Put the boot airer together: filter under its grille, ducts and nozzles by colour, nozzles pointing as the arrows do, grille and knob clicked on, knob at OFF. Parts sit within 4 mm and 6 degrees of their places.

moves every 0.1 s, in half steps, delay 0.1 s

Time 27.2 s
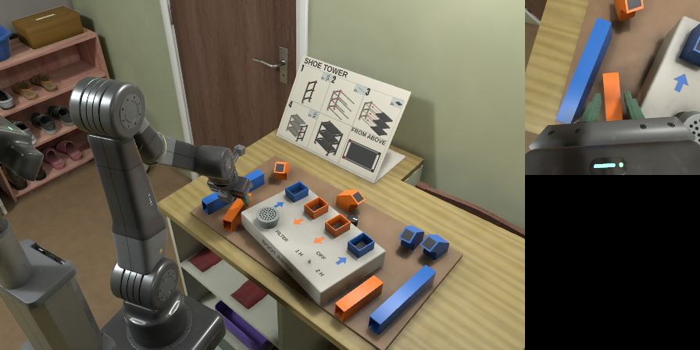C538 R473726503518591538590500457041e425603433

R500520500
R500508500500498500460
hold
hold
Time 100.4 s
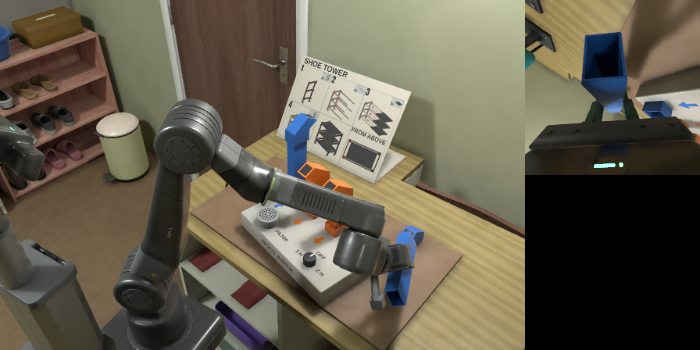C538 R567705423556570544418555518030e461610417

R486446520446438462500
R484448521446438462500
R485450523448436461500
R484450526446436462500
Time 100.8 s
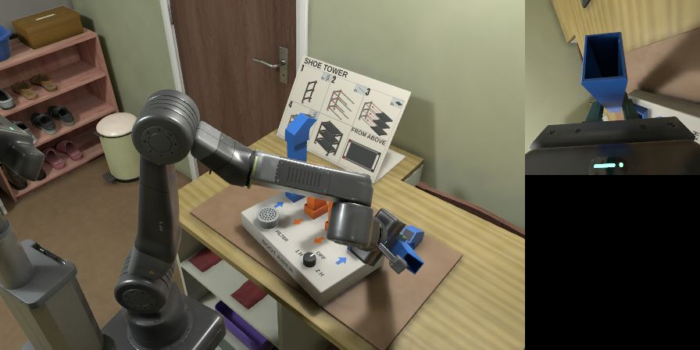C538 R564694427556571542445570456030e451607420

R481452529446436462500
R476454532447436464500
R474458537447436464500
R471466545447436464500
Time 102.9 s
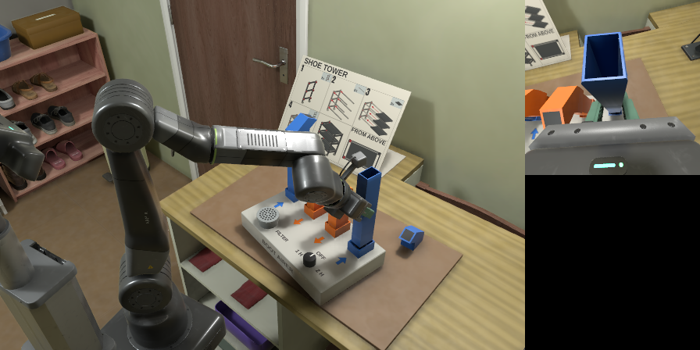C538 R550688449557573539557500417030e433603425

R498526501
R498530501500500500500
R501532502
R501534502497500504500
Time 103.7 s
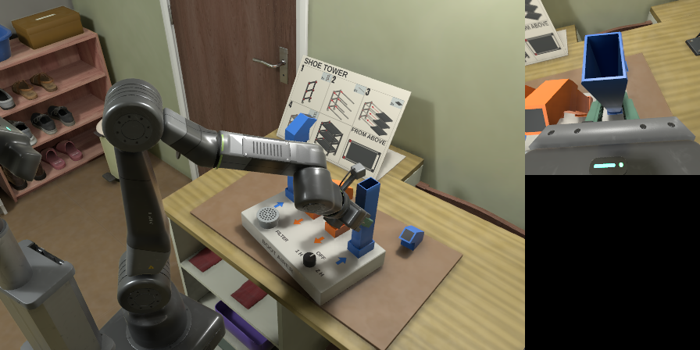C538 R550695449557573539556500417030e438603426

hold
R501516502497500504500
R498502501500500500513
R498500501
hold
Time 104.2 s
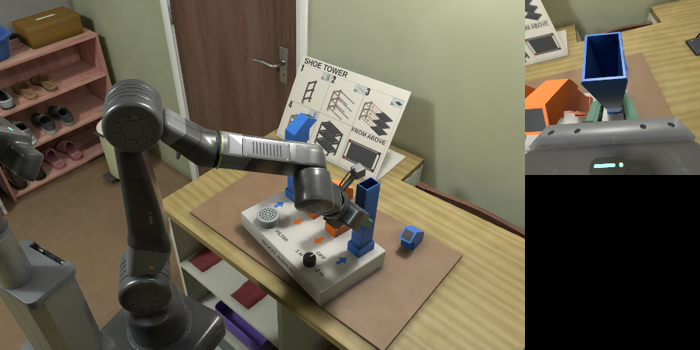C538 R550695449557573539556500417030e437604426

hold
R498498501
hold
R498494501
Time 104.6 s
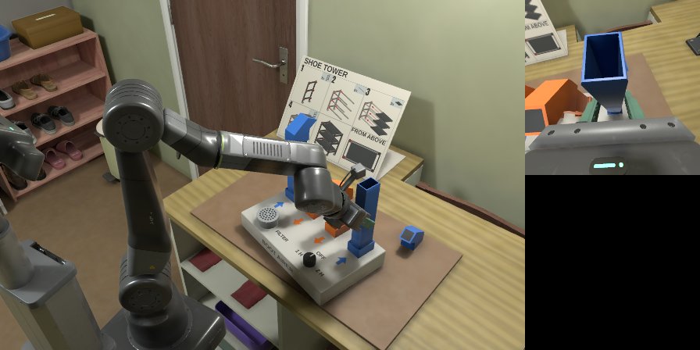C538 R550695449556573539556500417043e437604426

R495476498
R492452497
R491424495
R495406498
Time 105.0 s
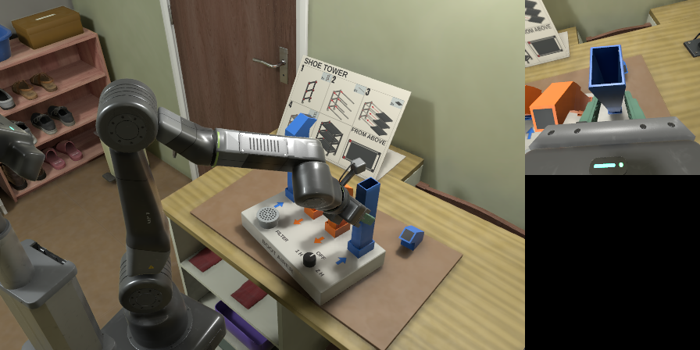C538 R549690448556573539556500417043e433603425

R508394507
R528396520498498501500
R556426537494498505500
R581466552488496512511
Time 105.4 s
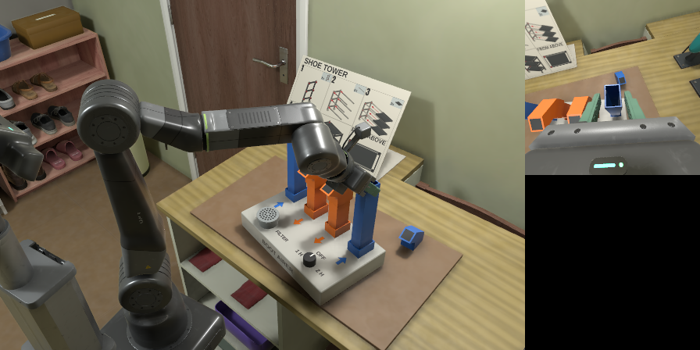C538 R551668450556573538557500418043e428603424

R592508555481494520500
R592538551478492524500
R585560541477490525500
R577574529474490528500
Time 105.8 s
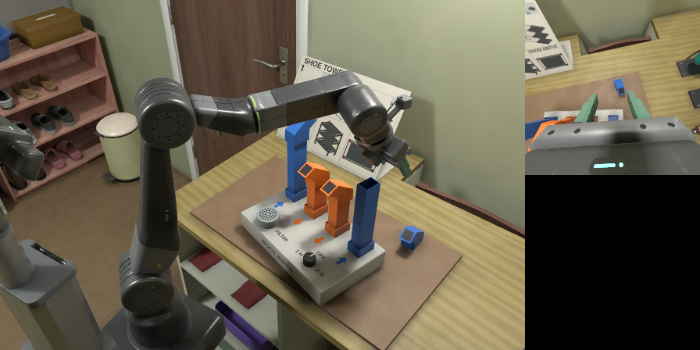C538 R570667461543585530561497420054e453608433

R563588520475490530500
R553598512477490529500
R535604503478490528500
R520610499479490526500
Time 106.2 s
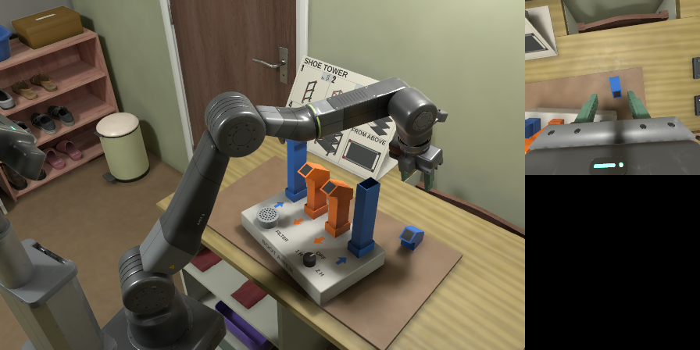C538 R585687466520597514567497426054e482623444

R508602498484492521500
R502588499488494517500
R499566498492496511500
R497546499495498504500
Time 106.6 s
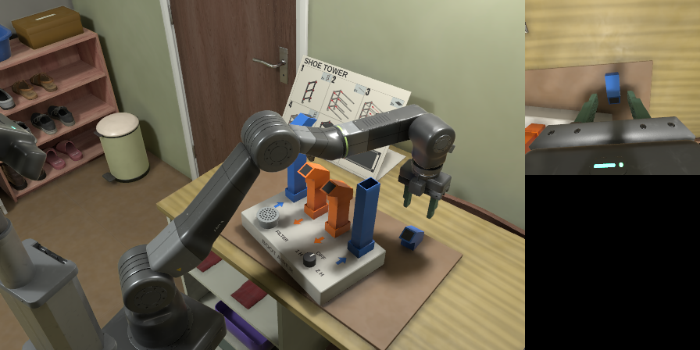C538 R589709466502600502572500431054e496638450

R496526500
R497514499
R497506499
hold
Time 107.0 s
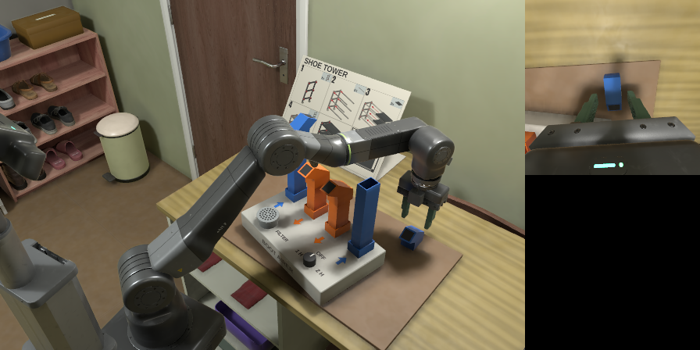C538 R589717466500600500573500432054e499641451

hold
hold
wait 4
R496510497
R496524497
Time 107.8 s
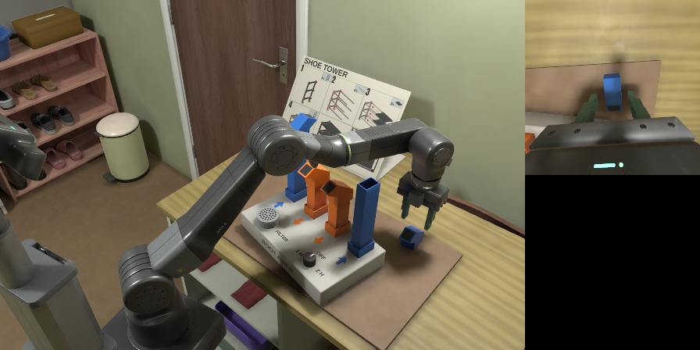C538 R589718466500600500573500431054e499641451

R496542497
R497554499
R497552499
R497542499
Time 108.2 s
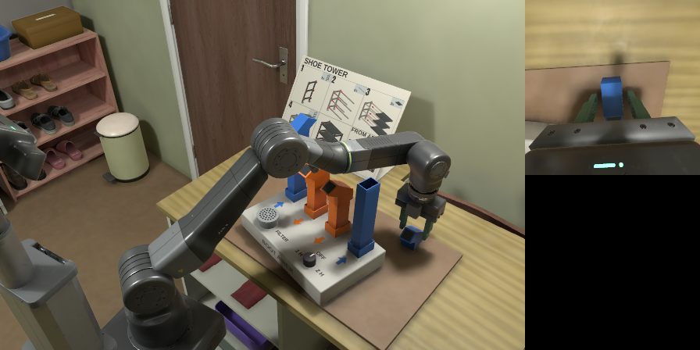C538 R589728466500600500573500431054e500643451

R497524499500500500500
R497510499500500500460
R497500499500500500460
R497498499500500500460
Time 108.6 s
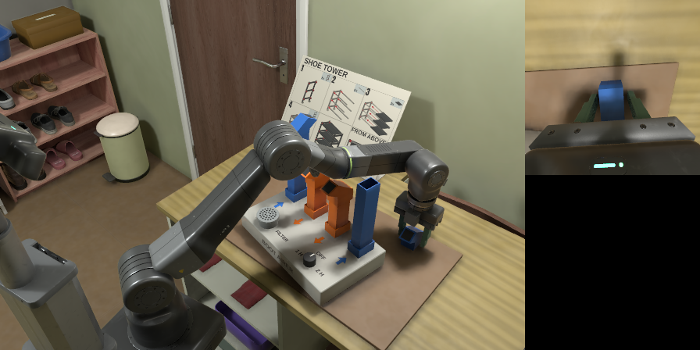C538 R589733465500600500573500431054e502644452

hold
R498498501500500500460
R496496502500500500490
R496494500500500500490
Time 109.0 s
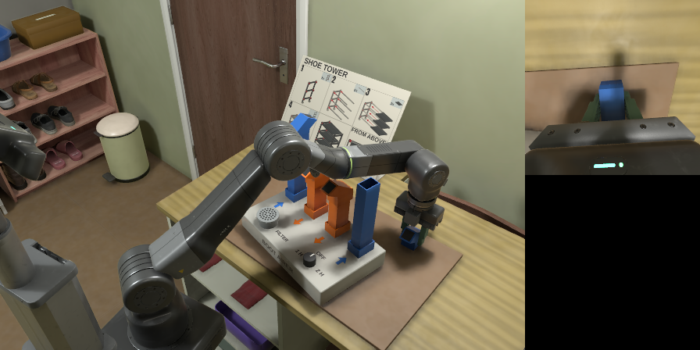C538 R589733466500600500573500431037e502645452

R497474499500502500490
R496450497500508500500
R492428497500530500500
R487416497500554500500
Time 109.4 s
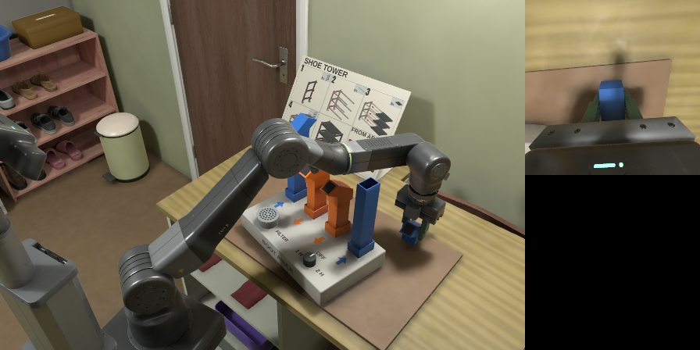C538 R588726465499600500569500427037e500643451

R480412496500572500500
R477412494500582500500
R474418493500588500500
R474424493500590500500
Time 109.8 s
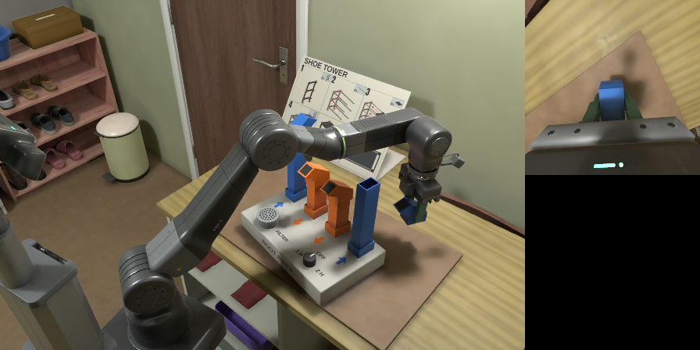C538 R584707464500600500519500402037e495636449

R474426493500592500500
R474428493500592500500
R474430493500592500500
R477432494500594500500
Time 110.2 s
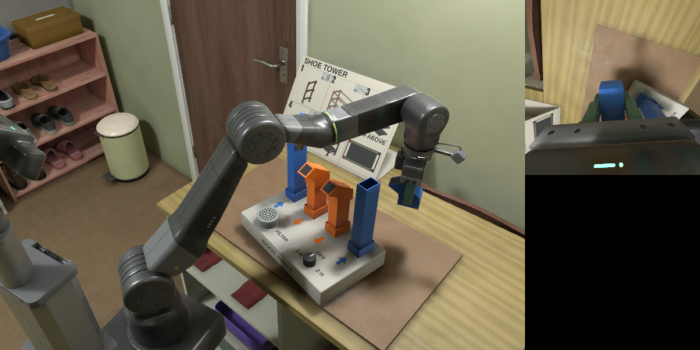C538 R579691463500600500450500413037e488630447

R477434494500594500500
R476432492500592500500
R475432490500592500500
R474430488500594500500
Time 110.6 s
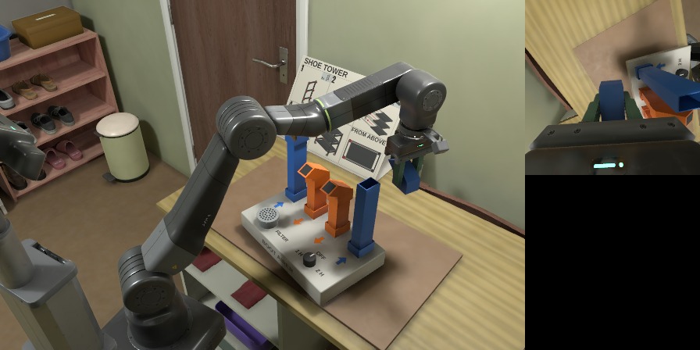C538 R574676461500600500406500467037e484625446

R469432486500592500500
R461434484500592500500
R446442475500590500500
R436454469500586500500
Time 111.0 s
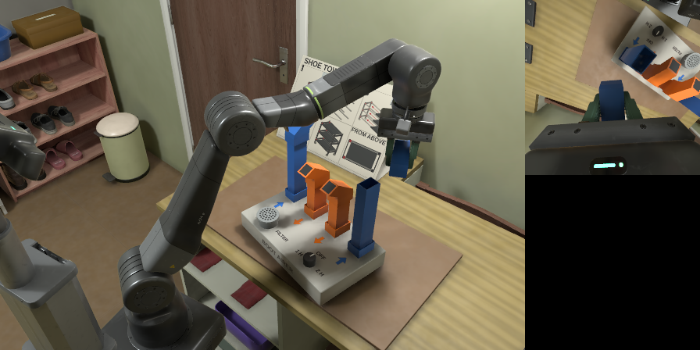C538 R567662458500600500407500537037e478621444

R430474467500576500500
R433494468498562501500
R450512475498540501500
R469522486500522500500
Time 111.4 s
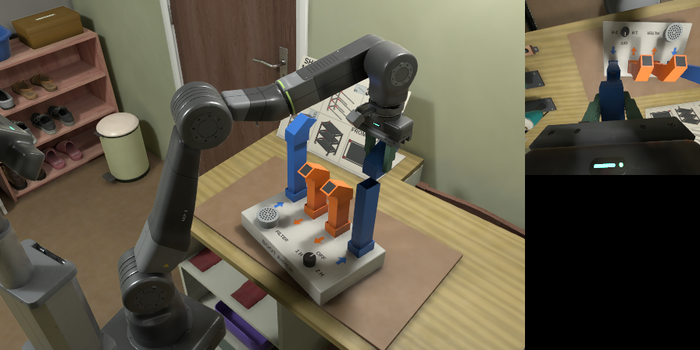C538 R553658451500600500438500579037e464612438

R483520493500510500500
R492512497
R497504499
hold
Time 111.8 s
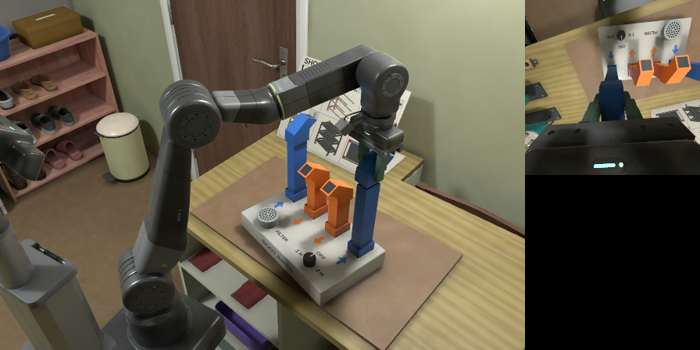C538 R551662449500600500444500583037e459610436

hold
R497504499
R497508499502500499500
R498510501
R498512501
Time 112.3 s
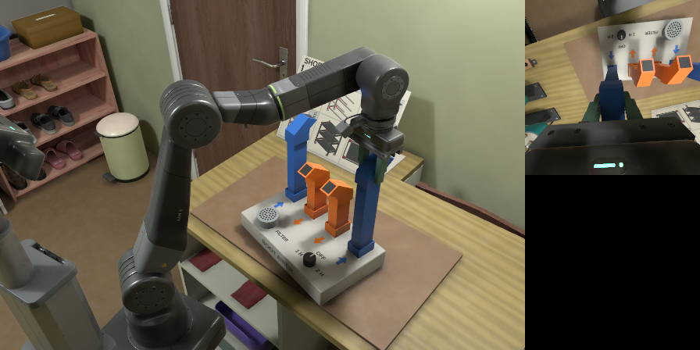C538 R551664449500600500444500583037e459610436

R496518502
R496522500
R497530499
R497542499
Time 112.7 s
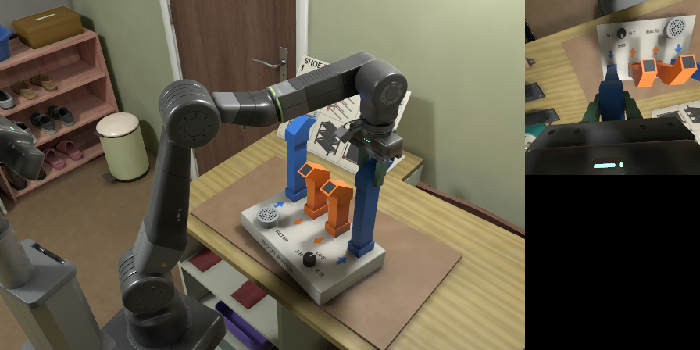C538 R551666449501600500444500583037e459610436

R498548501
R498546501
R498536501
hold
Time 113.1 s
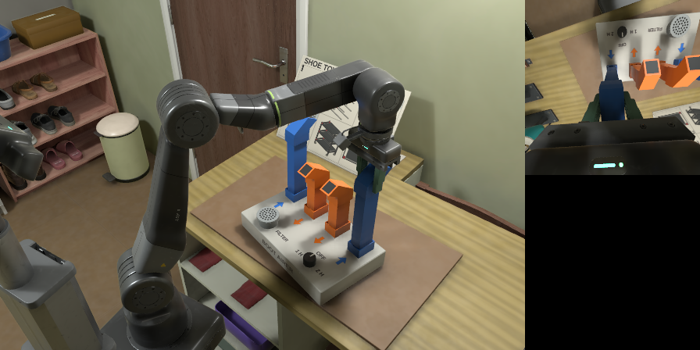C538 R551670449501600501444500583037e459610436

hold
R500516500
R498502501499500503514
R498498501
R497498499500500500500
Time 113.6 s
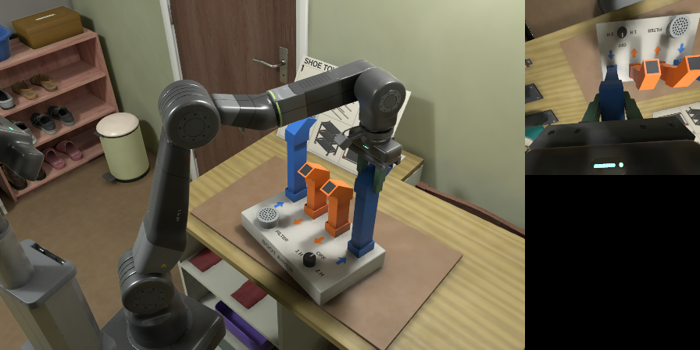C538 R551670449500600500444500583037e459610436

hold
hold
hold
R496496502
R496482500
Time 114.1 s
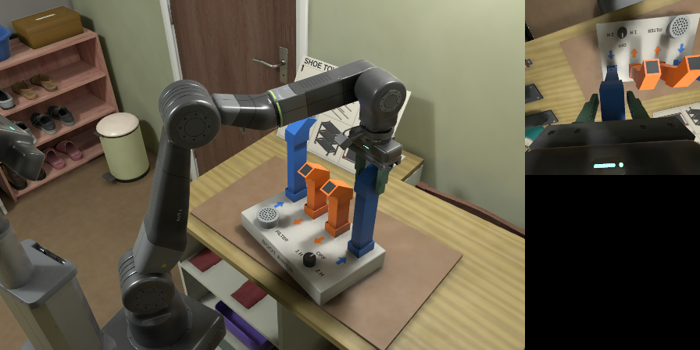C538 R551670449500600500444500583051e459610436

R495464498
R491444495503498496500
R486432494505496493540
R477426489508494489540
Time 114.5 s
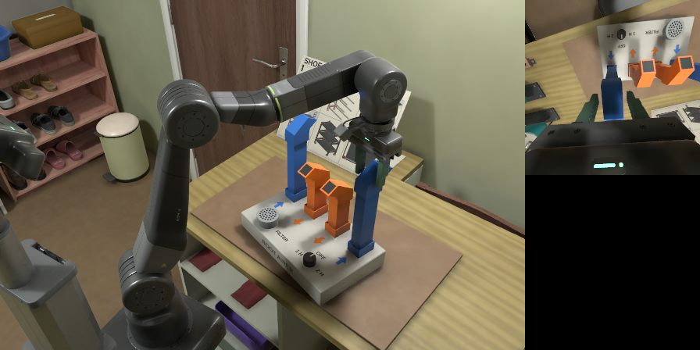C538 R550663449501600501443500582051e458609435

R472426485511494486540
R470434484510494488540
R472444485505496493525
R481458489503498496500
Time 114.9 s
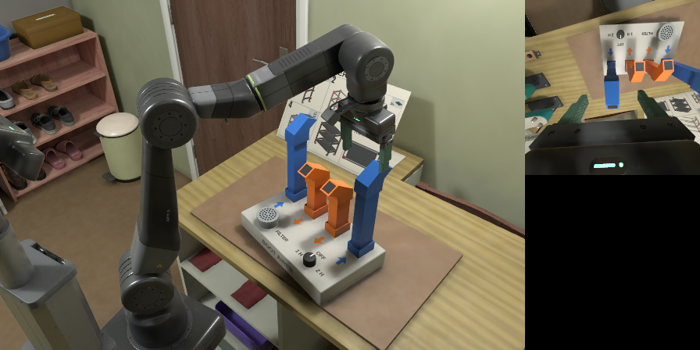C538 R545647446510599508439499580091e449606431

R486472494
R492488497
hold
R498500501
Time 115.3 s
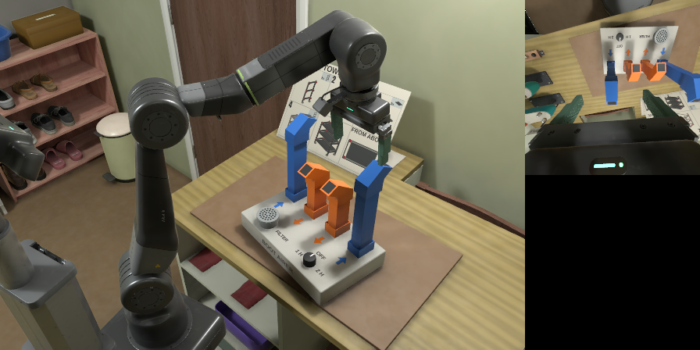C538 R542641444511599510439499579110e446605430

hold
hold
hold
hold
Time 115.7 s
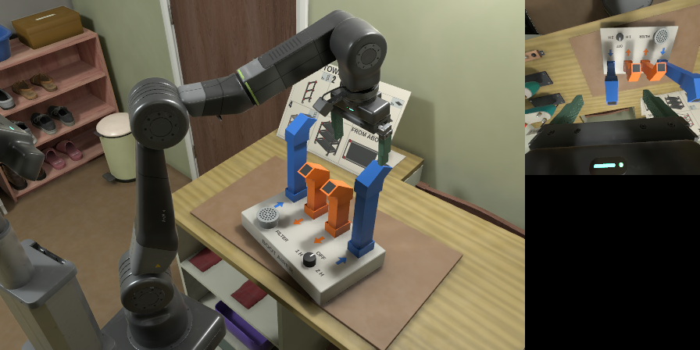C538 R542641444511599510439499579110e446606430

hold
hold
R498500501
hold
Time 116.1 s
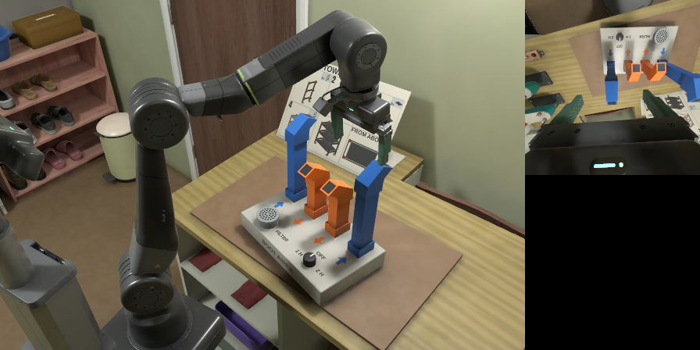C538 R542641444511599510439499579110e446606430

hold
hold
hold
hold
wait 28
done
